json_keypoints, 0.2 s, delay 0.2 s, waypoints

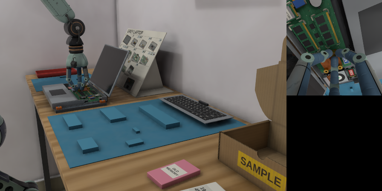R 358 16 39, 0 0 -100, -63 78 0, 8, tips 0 -13 147, 11 5 146, -8 6 147. Base. Camera 99 -1183 345, 41 87 -28, 90 -43 -2
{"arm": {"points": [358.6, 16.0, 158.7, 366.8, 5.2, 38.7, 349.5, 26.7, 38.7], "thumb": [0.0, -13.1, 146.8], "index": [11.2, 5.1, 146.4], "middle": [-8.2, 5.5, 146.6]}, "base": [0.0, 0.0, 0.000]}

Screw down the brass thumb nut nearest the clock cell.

{"arm": {"points": [360.8, 16.2, 157.5, 356.9, 6.7, 37.5, 362.4, 25.9, 37.5], "thumb": [0.0, -6.7, 144.3], "index": [3.1, 1.7, 142.9], "middle": [-4.5, 2.2, 143.7]}, "base": [0.5, -0.2, -0.001]}
